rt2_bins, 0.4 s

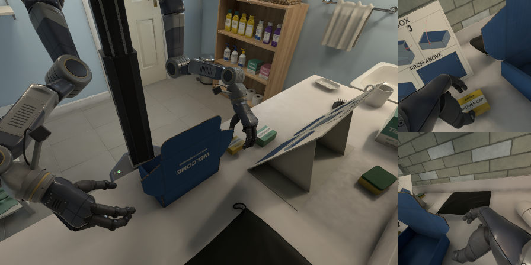R 664 -188 132, -13 73 -67, 98 17 0, 75, tips 15 2 125, 24 92 126, 6 92 125, -10 40 66, -22 39 60. L 558 251 36, 11 -25 -96, -98 -18 -6, 54, tips 18 -16 124, 23 -85 125, 6 -85 125, -10 -40 66, -21 -39 59. Base. Camera 971 -163 559, -65 38 -66, 49 87 2

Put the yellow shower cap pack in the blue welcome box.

0 129 128 127 128 128 128 55 128 128 128 128 128 128 128 128 128 128 128 128 128 128 128 129 128 123 128 128 128 81 128 129 128 128 128 128 128 128 128 128 128 128 128 128 128 128 128 128
